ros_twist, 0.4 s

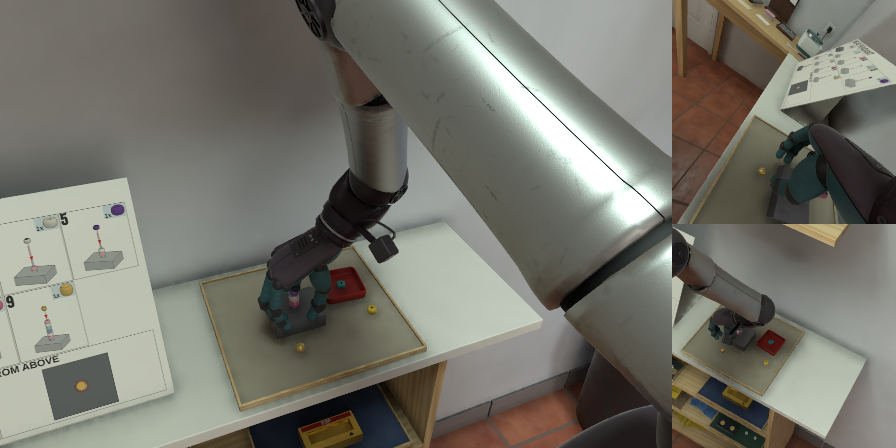R 559 -36 73, 0 0 -100, 29 96 0, 24, tips 15 27 124, 24 67 126, 6 67 126, -10 40 66, -21 39 60. Camera 70 244 630, 67 -47 -57, -56 -83 2

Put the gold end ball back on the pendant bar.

twist: {linear: {x: -0.010, y: 0.005, z: -0.049}, angular: {x: 0.00, y: 0.00, z: 0.63}}
gripper: {position: 0.025}
thumb: {thumb_x: 0.000, thumb_y: 0.000, thumb_z: 0.000}
index: {index_x: 0.000, index_y: 0.000, index_z: 0.000}
middle: {middle_x: 0.000, middle_y: 0.000, middle_z: 0.000}
ring: {ring_x: 0.000, ring_y: 0.000, ring_z: 0.000}
little: {little_x: 0.000, little_y: 0.000, little_z: 0.000}
